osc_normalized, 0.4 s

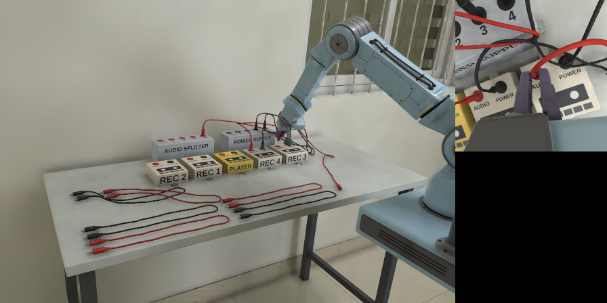R 726 58 93, 62 -14 -77, -22 -98 0, 10. Base. Camera -400 957 519, 81 -48 -33, -50 -87 5

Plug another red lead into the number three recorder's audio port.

[0.000, 0.003, -0.059, -0.022, 0.001, 0.000, 0.99, 0.000, 0.000, 0.000]
